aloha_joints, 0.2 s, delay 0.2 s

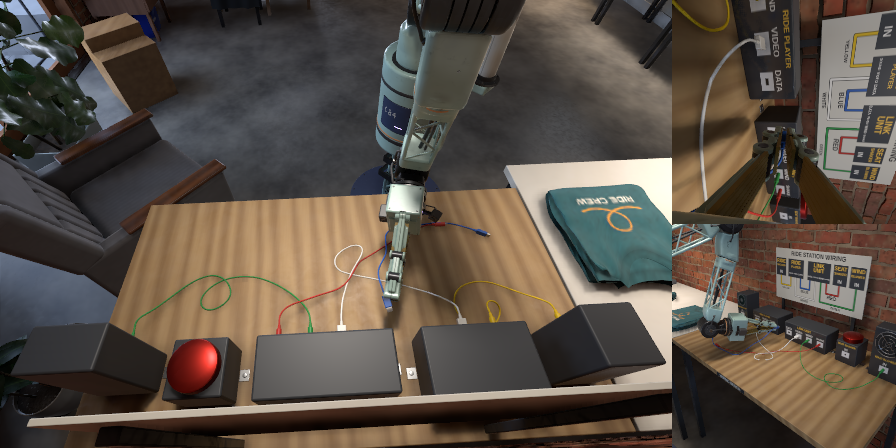R joints -35 65 138 3 -100 -80, 693 446 98, 83 52 -21, 25 -2 97, 8. Torso joints 154. Camera 982 574 770, -40 -42 -82, -71 70 -1
[-0.613, 1.128, 2.404, 0.050, -1.752, -1.399, 0.04, 0.154]

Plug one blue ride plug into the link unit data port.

[-0.697, 1.223, 2.270, 0.322, -1.785, -1.509, 0.00, 0.154]
